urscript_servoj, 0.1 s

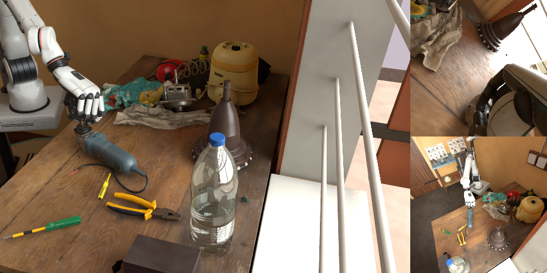R joints 61 0 109 10 39 -68, 374 -487 826, -12 -27 -96, 93 -38 -1, 0, tips 25 54 155, 27 78 157, 9 61 94, -13 58 84, -31 57 75. Torso joints 239. Base. Camera 590 -1586 1511, 14 81 -56, 99 -15 3
servoj([1.0661, 0.0070, 1.9020, 0.1731, 0.6852, -1.1818])
rq_move(255)
set_thumb([0.025, 0.054, 0.155])
set_index([0.027, 0.078, 0.157])
set_middle([0.009, 0.061, 0.094])
set_ring([-0.013, 0.058, 0.084])
set_little([-0.031, 0.057, 0.075])
set_torso([0.239])
set_base([0.000, 0.000, 0.0000])

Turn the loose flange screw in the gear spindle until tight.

servoj([1.1205, 0.0400, 1.8656, 0.3366, 0.8166, -1.5692])
set_index([0.026, 0.079, 0.157])
set_middle([0.009, 0.061, 0.099])
set_ring([-0.014, 0.057, 0.088])
set_little([-0.030, 0.057, 0.079])
set_base([0.000, 0.000, 0.0001])
